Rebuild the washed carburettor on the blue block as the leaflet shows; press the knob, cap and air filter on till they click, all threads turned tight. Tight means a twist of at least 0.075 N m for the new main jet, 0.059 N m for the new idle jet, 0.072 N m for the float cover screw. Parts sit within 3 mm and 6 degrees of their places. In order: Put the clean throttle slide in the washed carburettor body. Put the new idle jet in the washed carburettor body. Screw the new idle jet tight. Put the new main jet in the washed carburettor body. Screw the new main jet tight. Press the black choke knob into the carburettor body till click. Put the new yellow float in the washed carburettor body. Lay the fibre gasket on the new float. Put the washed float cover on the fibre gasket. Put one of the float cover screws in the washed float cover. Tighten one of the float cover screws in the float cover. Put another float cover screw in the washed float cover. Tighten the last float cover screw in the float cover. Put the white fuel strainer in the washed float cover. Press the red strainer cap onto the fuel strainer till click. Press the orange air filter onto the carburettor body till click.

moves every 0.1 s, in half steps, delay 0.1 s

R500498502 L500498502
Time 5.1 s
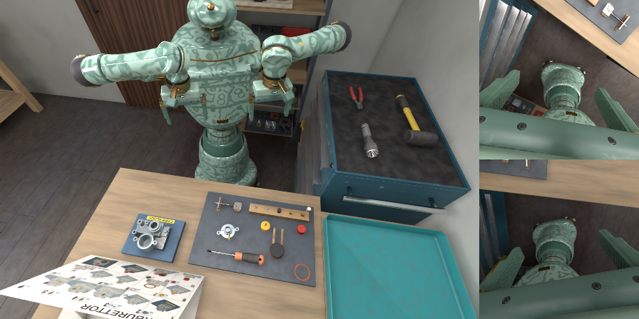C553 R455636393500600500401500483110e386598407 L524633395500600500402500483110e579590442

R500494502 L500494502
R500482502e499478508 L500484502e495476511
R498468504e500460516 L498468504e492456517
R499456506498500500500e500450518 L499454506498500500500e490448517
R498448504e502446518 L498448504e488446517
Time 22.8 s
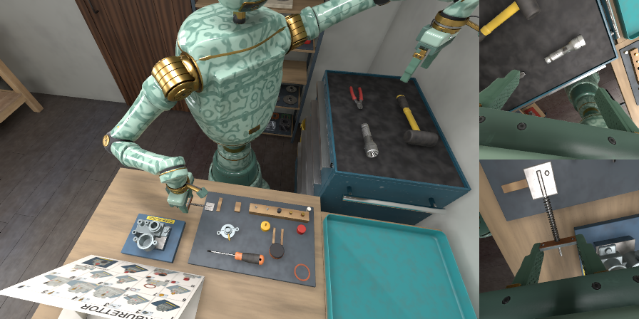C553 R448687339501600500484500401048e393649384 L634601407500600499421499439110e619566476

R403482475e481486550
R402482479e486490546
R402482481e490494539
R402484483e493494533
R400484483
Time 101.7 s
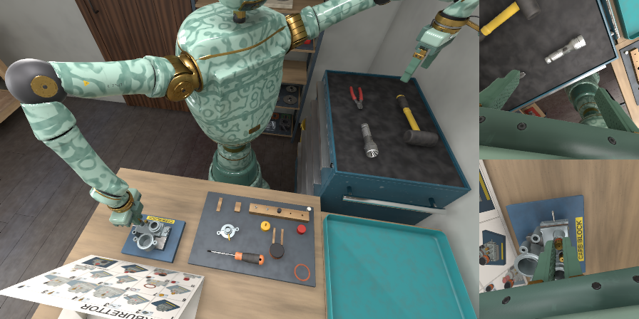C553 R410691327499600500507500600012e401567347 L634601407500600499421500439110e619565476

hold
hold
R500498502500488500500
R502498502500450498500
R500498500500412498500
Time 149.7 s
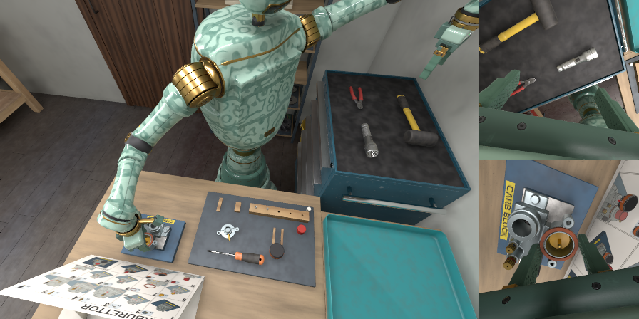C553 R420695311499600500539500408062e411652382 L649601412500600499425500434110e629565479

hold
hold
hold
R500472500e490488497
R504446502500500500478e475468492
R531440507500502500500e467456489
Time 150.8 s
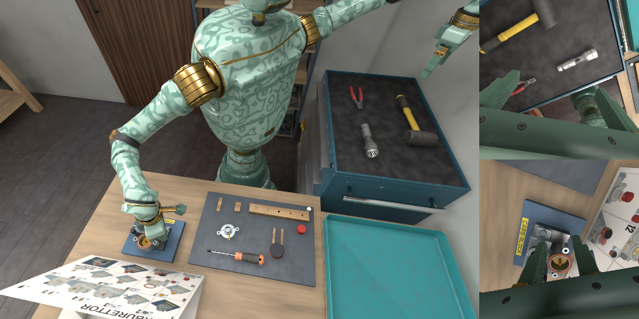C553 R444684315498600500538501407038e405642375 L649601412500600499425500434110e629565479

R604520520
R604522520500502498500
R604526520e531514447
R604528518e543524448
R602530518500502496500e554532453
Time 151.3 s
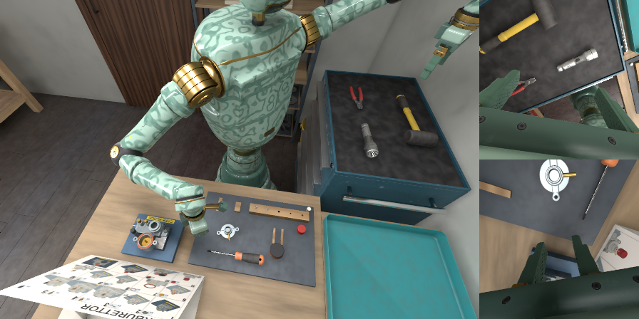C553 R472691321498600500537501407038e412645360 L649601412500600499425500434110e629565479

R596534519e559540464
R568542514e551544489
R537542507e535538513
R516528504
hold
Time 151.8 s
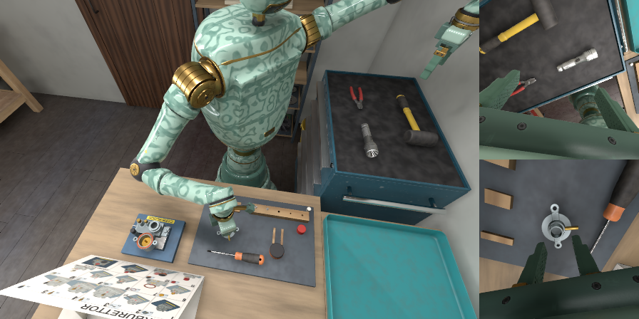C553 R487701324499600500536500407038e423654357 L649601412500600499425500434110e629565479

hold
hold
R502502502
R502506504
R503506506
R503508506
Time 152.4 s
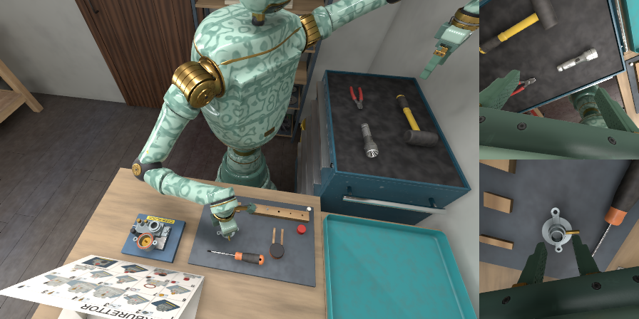C553 R487702324500600500536500407038e424655358 L649601412500600499425500434110e629565479

R502520504
R500530502
R500526500
R500516500
R500508500
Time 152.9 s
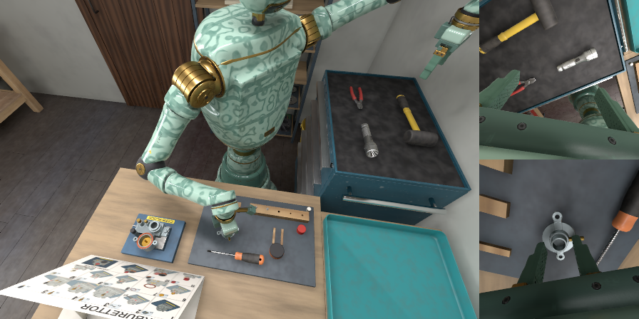C553 R488707325500600500536500407038e425657361 L649601412500600499425500434110e629565479

R500504502e503508508
hold
hold
hold
R498500500500500500462
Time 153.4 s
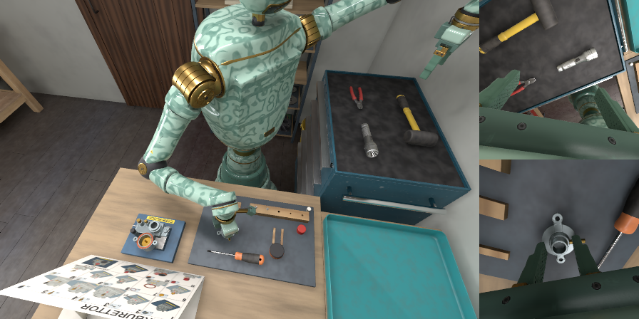C553 R488708325500600500536500407038e426658362 L649601412500600499425500434110e629565479

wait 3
R500498500
hold
hold
R500478500
R498454500
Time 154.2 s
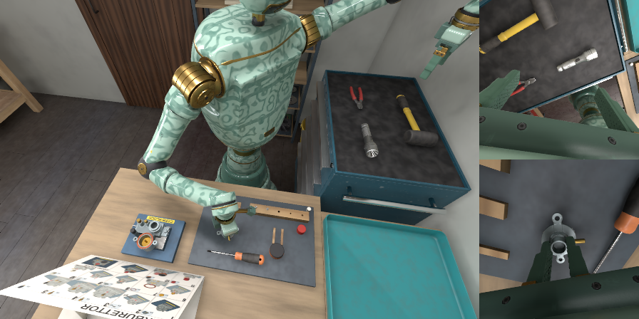C553 R488705325500600500536500407022e425658361 L649601412500600499425500434110e629565479

R490432497500504500500
R477418494502508500500e466446461
R451424491502510500500e452440480
R424442485500512500500e441442510
R410456482500514502500e443456534
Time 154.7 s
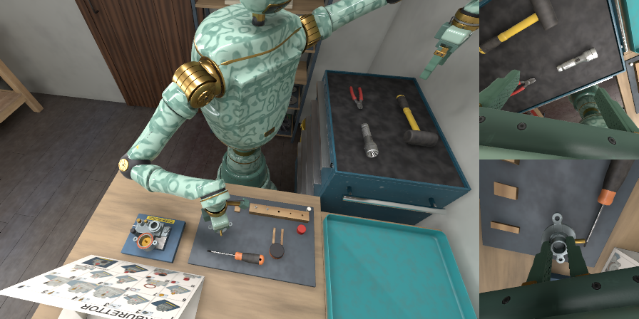C553 R477688322501600500529499404022e414644356 L649601412500600499425500434110e629565479

R404464481500514502500e452470547
R402470479500514502500e461482554
R402474479500514502500e471488553
R400478479500514502500e478492548
R398484482500514502500e484496544
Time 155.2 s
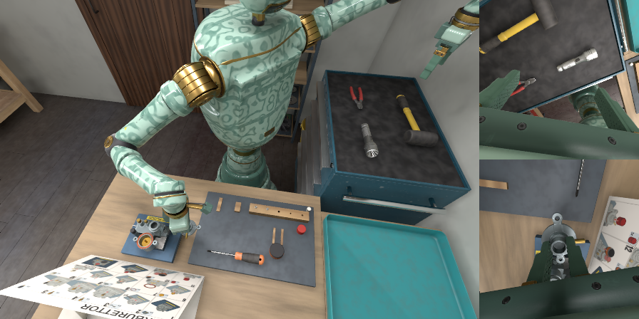C553 R451680317501600500516500401022e404639371 L649601412500600499425499434110e629565479

R398488480500516502500e490500539
R398492480500514502500e495504533
R398498482500514502500e500508526
R404506483500514502500e504512518
R435522488500510502500e513522511
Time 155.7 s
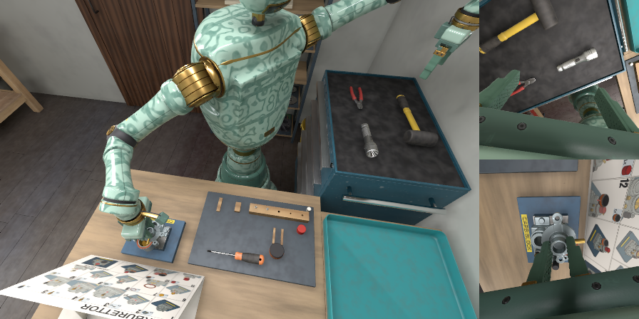C553 R424678311501600500503500400022e403641379 L649601412500600499425500434110e629565479

R465534493500508502500
R486524497
R496510502
hold
hold
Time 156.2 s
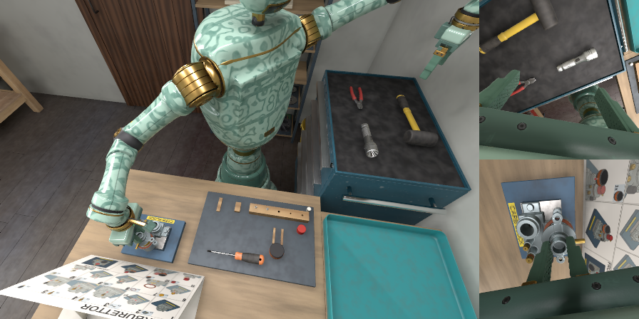C553 R420683311500600500499500400022e406645380 L649601412500600499425500434110e629565479

R500504500
R500512500500500502500
R500520500
R500526502
R500522502
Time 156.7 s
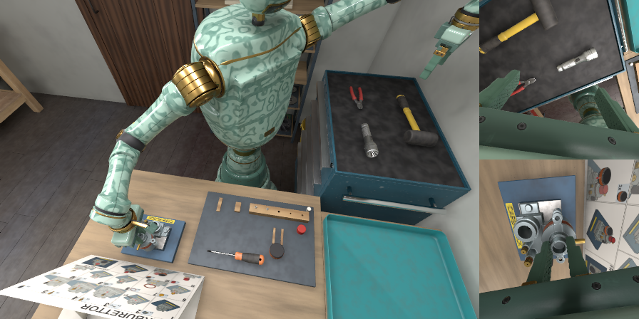C553 R420688311499600501499501400022e408648380 L649601412500600499425500434110e629565479

R498512500
R498506500
R500504502
hold
hold
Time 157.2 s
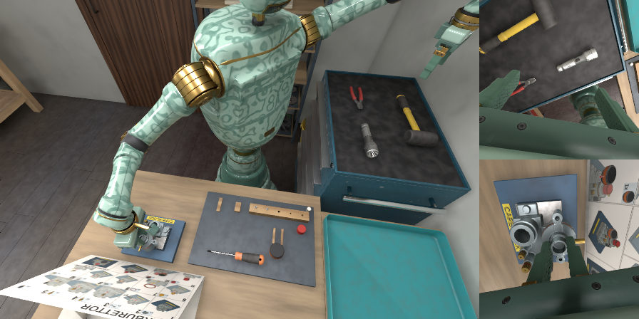C553 R420690311499600500499500400022e409650381 L649601412500600499425500434110e629565479

hold
R500498500500500500510
hold
hold
R500500500
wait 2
R502474500500498500500
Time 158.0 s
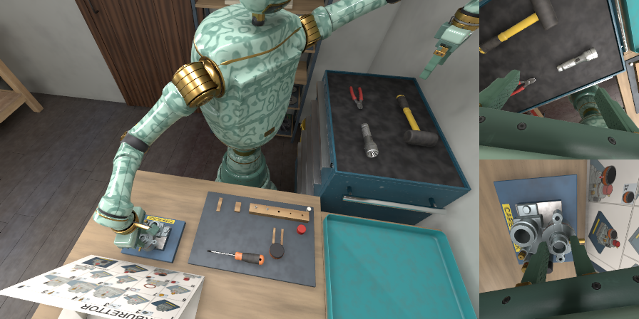C553 R420690311499600500499500400032e409650381 L649601412500600499425500434110e629565479

R508450503500494500490e475468492
R537450511500486500500e475466492
R570460517500480498500e479468488
R588480522500478500500e488480483
R599498523502476500500e500492474
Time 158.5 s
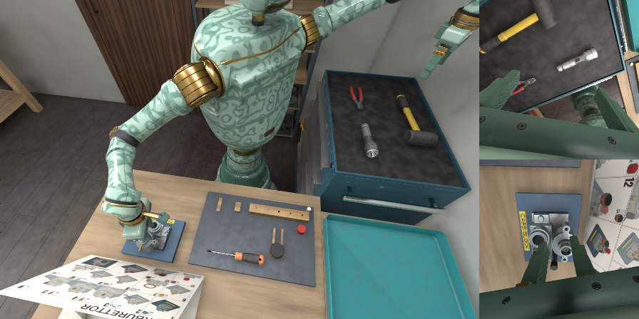C553 R436680315498600500516500401031e404642378 L649601412500600499425500434110e629565479

R601504525502476498500e505498469
R601506525500476496500e509498463
R601508525500476498500e512498455
R601508527502474498500e519498444
R601508529502474498500e524500439
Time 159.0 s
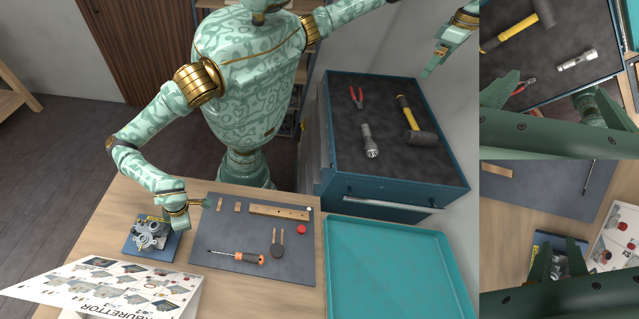C553 R461681321498600500536501407022e406640366 L649601412500600499425500434110e629565479

R601510531500476496500
R598512533500476496500
R598514537500476498500e552516437
R596516539500476498500e566536450
R594520541500476496500e575548467
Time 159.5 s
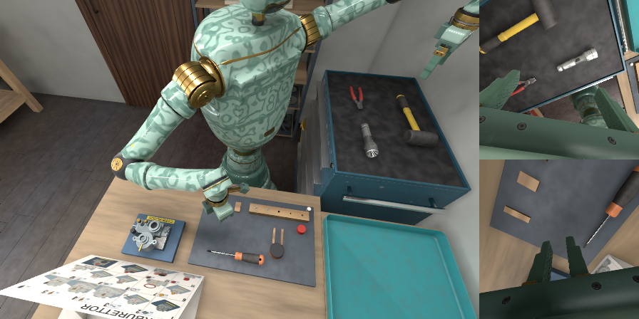C553 R487686331498600500556501417022e419644348 L649601412500600499425500434110e629565479

R591524548502476496500e579554480
R589528552502474498500e584556492
R585532552500474498500e585558506
R579534549500478498500e576554519
R553538533500482498500e551546531
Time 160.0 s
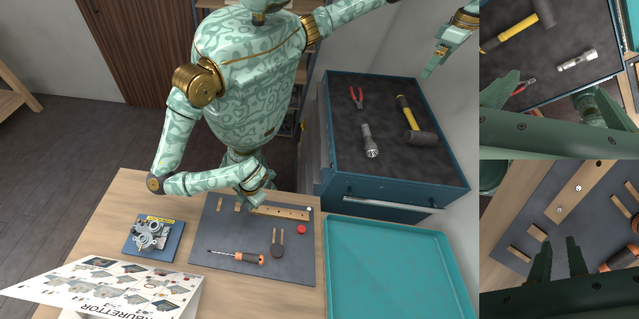C553 R510694344499600500574501432022e441658347 L649601412500600499425500434110e629565479

R526540518500488498500
R509526509500494498500
R502508502
hold
hold
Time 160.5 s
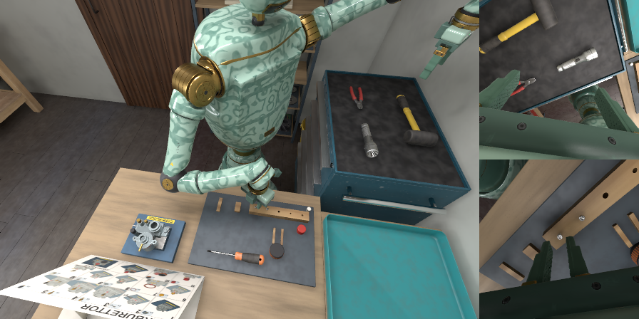C553 R514700346500600500577500437022e445663352 L649601412500600499425500434110e629565479

R502500500
R502504500
R502518500
R500530500
R498526500
R498514500e500508518
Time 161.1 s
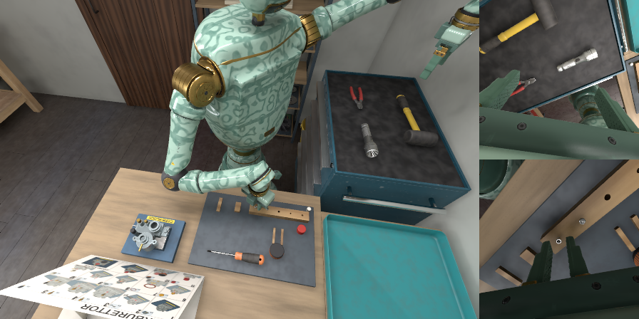C553 R514705346500600500577500437022e445665356 L649601412500600499425500434110e629565479

R500508500e501506512
hold
R500502500
hold
R500500502500500500478
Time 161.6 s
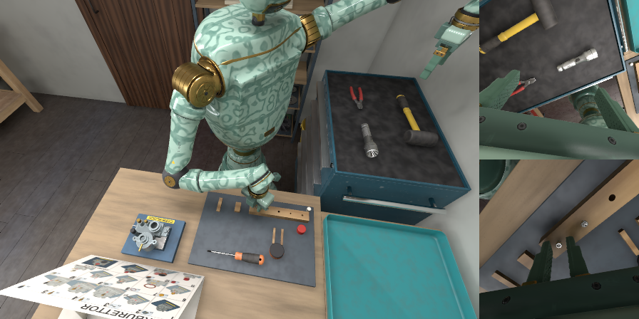C553 R514707346500600500577500437022e445666357 L649601412500600499425500434110e629565479

hold
R500498500
hold
hold
hold
R498480500
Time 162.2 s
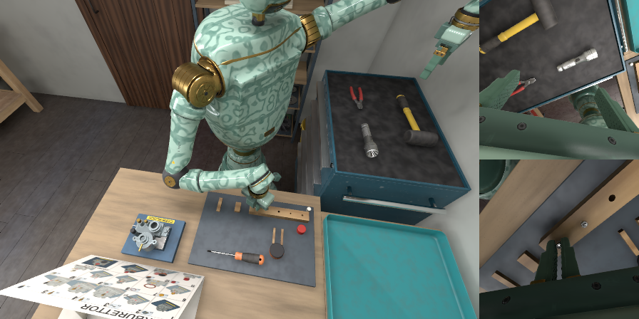C553 R515706346500600500578500437008e445666357 L649601412500600499425500434110e629565479

R496456498500498500500
R487436489500492500500e488462439
R474426478500488500500e474438422
R452436462502484500500e452434442
R435452448502482502500e435442472
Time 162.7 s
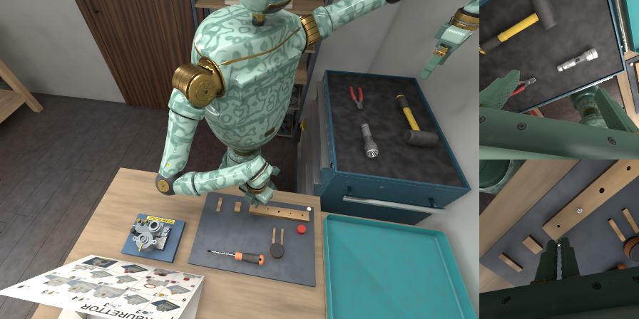C553 R510692342501600499582499442008e438654343 L649601412500600499425500434110e629565479

R424464443500482502500e429448493
R422470441500482500500e428450505
R418474445500482500500e429454517
R415476450498484502500e432458529
R412480458498484502500e438470542
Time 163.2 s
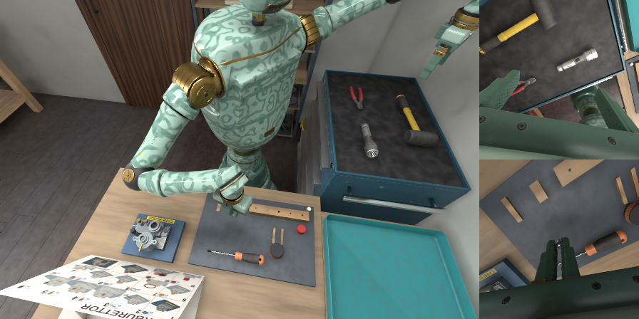C553 R489682327501600501590499457008e419641346 L649601412500600499425499434110e629565479

R406484463498482502500e447486553
R405488469498482502500e458500562
R403490473500482502500e468508565
R400492479500484502500e476512567
R398496484498484504500e482514564
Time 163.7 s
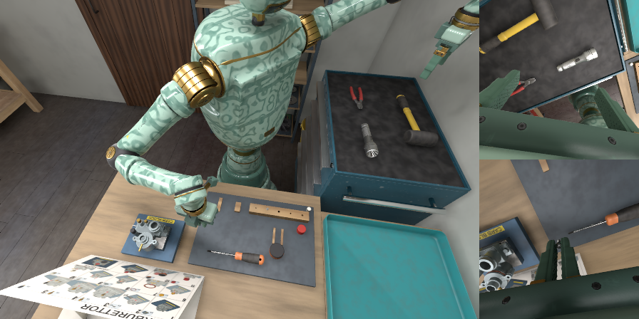C553 R464678318502600500596499474008e408641364 L649601412500600499425499434110e629565479

R396498488498482504500e483506558
R399498490500482502500e485500550
R399500490500484502500e484494544
R399500492500484502500e487494537
R397500492500482502500e495500531
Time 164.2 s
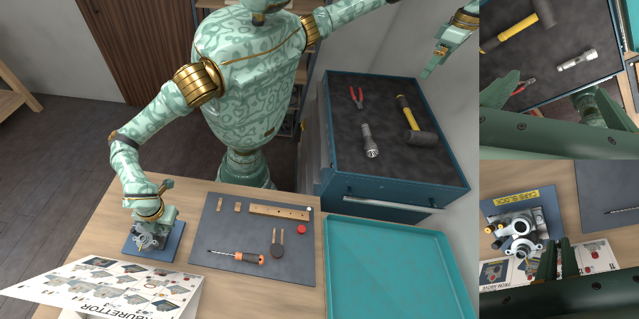C553 R436677314501600500600499490008e403642378 L649601412500600499425499434110e629565479

R399502492500482502500e496500524
R409518493500484502500e506514520
R421536493500484502500
R454548498500490502500
R486550501
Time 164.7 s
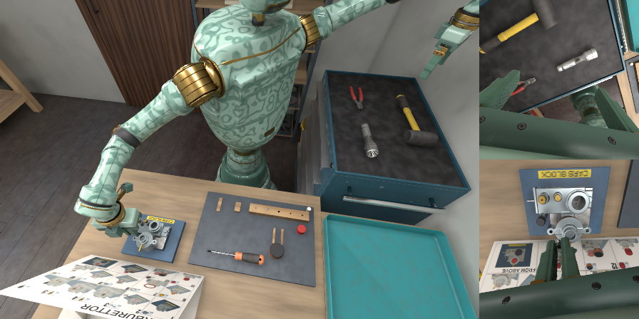C553 R412681312501600500600499507008e407647382 L649601412500600499425500434110e629565479

R500532502
hold
hold
R500502502500500500500
hold
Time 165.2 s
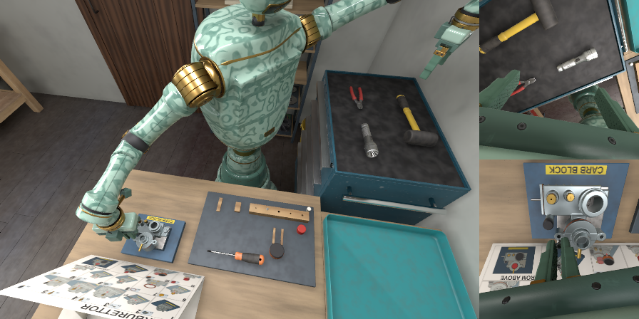C553 R411687312500600500600500507008e409650382 L649601412500600499425500434110e629565479

R500500500
R500502500
R500506500500500502500
R500508500
R500508500
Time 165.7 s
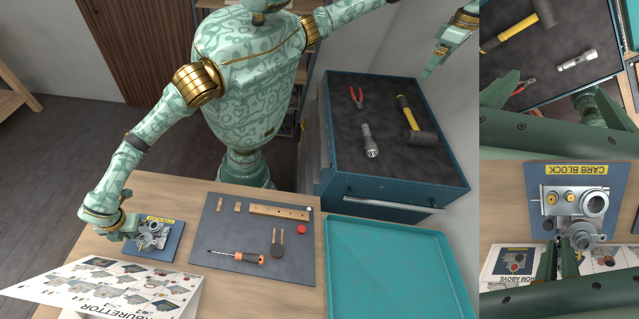C553 R411688312499600500600501507008e410651382 L649601412500600499425500434110e629565479

R498508500
R498508500
R500510502
R500510502
R500508500e512512501
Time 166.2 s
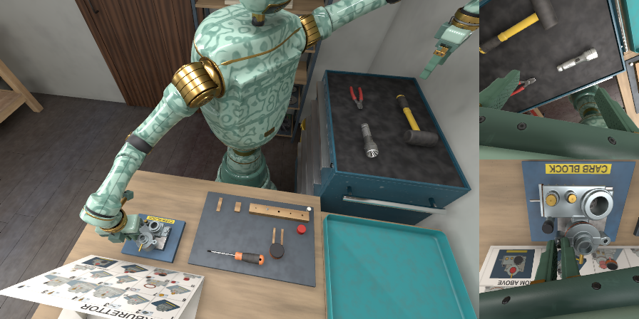C553 R411691312499600500600501507008e412653383 L649601412500600499425500434110e629565479

R500508500
R500510500
R500508500
R500500500
hold
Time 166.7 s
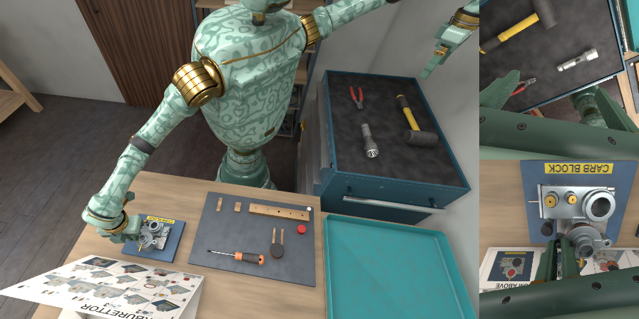C553 R411692312499600500600501507008e413654383 L649601412500600499425500434110e629565479

hold
hold
hold
hold
R500500500500544500500
R500500500498588500500e490492503
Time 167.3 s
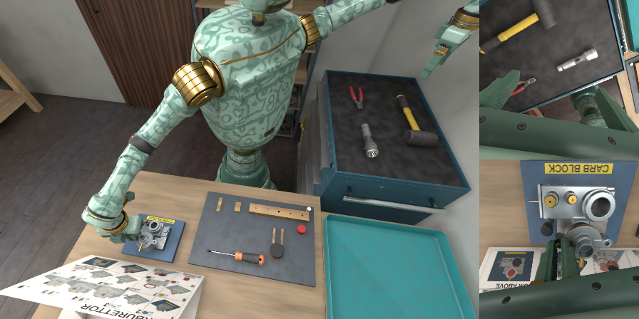C553 R411692312499600500600501493008e413654383 L649601412500600499425500434110e629565479

R500500500498600500500
R500500500500602500500e490490501
R500500500500602500500
R500500498500602500500e492490501
R500500498500602500500
